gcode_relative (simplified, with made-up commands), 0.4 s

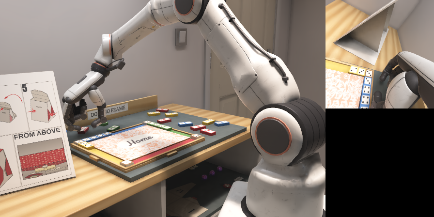R 683 -169 54, -9 -1 -100, 65 76 -7, 17, tips 24 39 154, 24 94 157, 9 62 99, -14 57 89, -31 57 79. Base. Camera 50 648 372, 39 -89 -24, -92 -40 -2

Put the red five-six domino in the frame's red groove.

G91 G1 X45.8 Y-73.3 Z-4.1 A-10.7 B-7.0 C-18.8 S17.5
M100 (middle) 0.0 0.3 1.1
M100 (ring) 0.2 -0.4 4.8
M100 (little) 0.5 0.3 1.2
